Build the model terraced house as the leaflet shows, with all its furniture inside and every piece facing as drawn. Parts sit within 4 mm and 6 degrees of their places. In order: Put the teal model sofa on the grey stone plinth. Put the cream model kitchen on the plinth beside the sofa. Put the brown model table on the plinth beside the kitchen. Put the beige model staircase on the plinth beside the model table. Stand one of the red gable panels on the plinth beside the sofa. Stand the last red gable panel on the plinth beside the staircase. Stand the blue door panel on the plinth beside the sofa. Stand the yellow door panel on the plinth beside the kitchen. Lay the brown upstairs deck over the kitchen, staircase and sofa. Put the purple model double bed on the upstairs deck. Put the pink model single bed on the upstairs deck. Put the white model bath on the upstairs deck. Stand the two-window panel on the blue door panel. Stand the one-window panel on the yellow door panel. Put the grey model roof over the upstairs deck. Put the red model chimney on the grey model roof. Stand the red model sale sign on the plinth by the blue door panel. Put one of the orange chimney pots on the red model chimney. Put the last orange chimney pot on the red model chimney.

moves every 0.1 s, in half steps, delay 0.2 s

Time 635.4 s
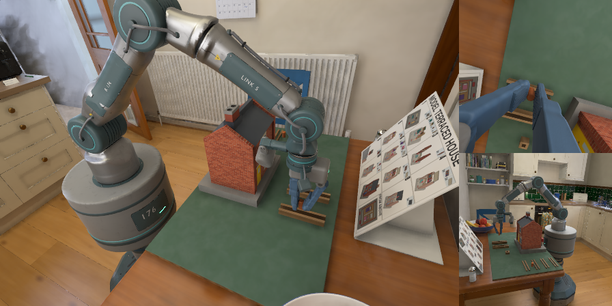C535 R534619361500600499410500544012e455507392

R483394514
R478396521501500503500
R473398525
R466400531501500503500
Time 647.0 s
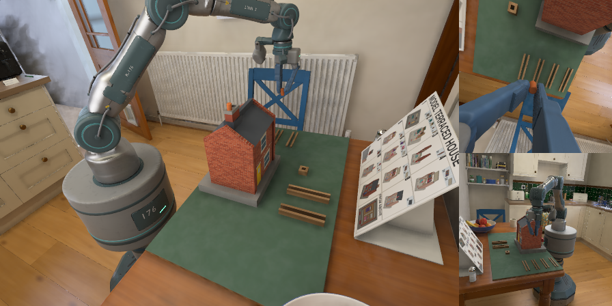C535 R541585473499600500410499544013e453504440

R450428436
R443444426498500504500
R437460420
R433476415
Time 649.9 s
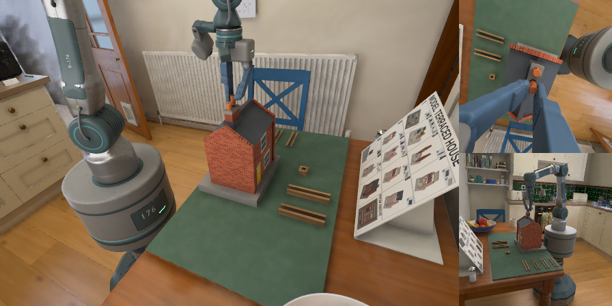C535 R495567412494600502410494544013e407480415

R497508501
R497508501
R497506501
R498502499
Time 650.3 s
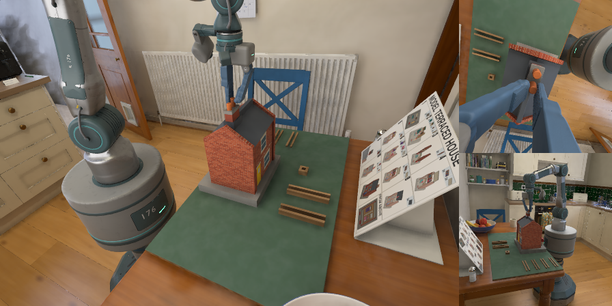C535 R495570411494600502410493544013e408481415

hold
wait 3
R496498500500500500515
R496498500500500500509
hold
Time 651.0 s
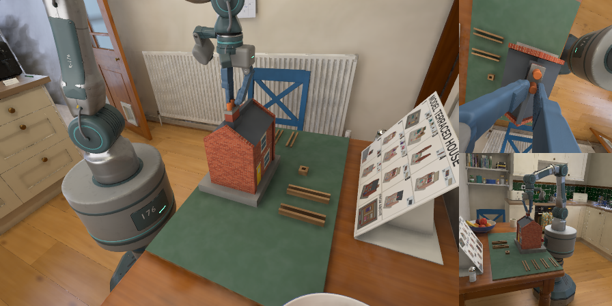C535 R495570411494600502410493544013e408481415

R498498499
R498494499
R496484500
R496468500
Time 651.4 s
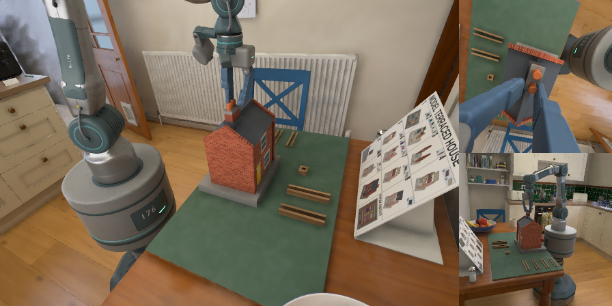C535 R495570411494600502410493544022e408481415

R496450500
R486436507
R466430518
R444440528
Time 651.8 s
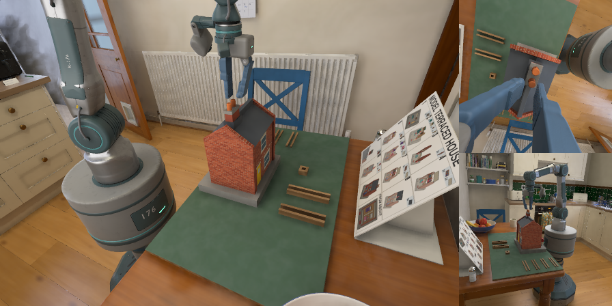C535 R495561412494600502410493544022e405480415

R428464534
R425484535500500500528
R433494532
R446498528
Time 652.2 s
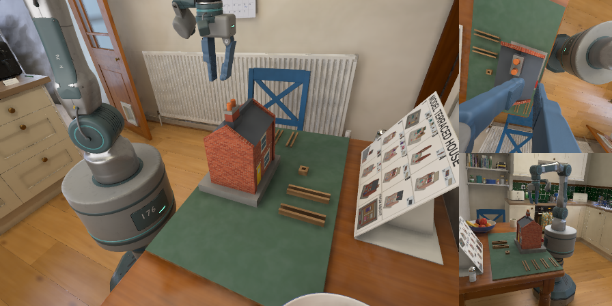C535 R481553418494600502410494544022e391479416

R457500523
R469498515
R478498510
R489498506
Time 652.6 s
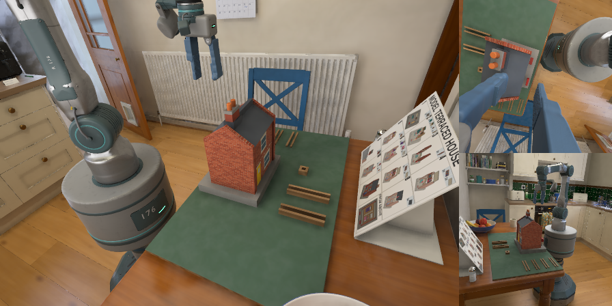C535 R472553423494600502410494544050e382479416

R494498504
hold
hold
hold
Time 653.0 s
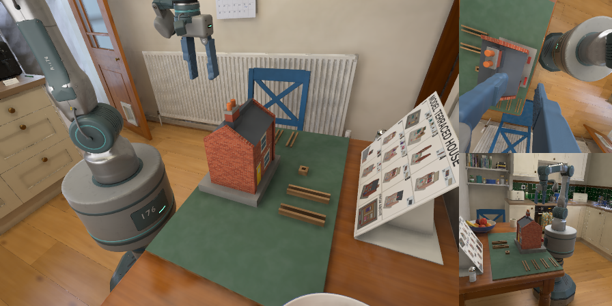C535 R471553424494600502410494544050e381479415

hold
hold
hold
hold
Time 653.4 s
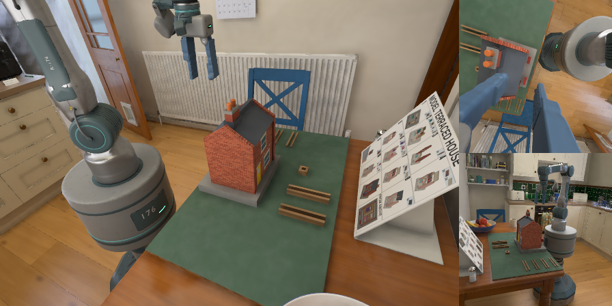C535 R471553424494600502410494544050e381479415

hold
hold
hold
hold
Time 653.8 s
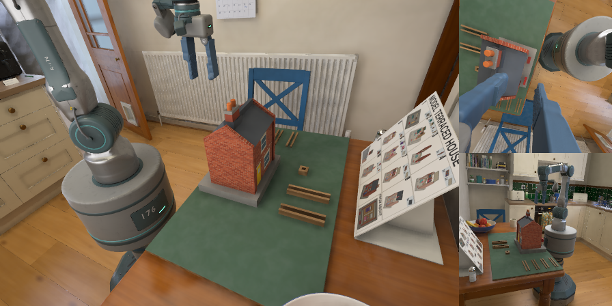C535 R471553424494600502410494544050e381479415

done
